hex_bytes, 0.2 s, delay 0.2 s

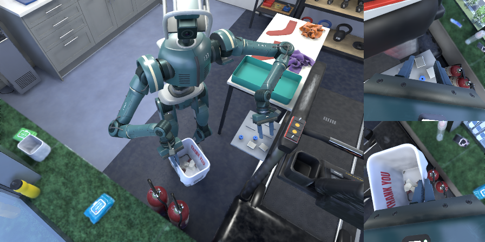R -43 965 395, 25 88 -40, -85 0 -53, 5. L 423 973 553, 19 76 -62, -96 1 -29, 50. Base. Camera 1990, -1 83 55, 100 2 0

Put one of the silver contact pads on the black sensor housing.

800800800800800800F5A78C8148A89517FA67E8AC800800800
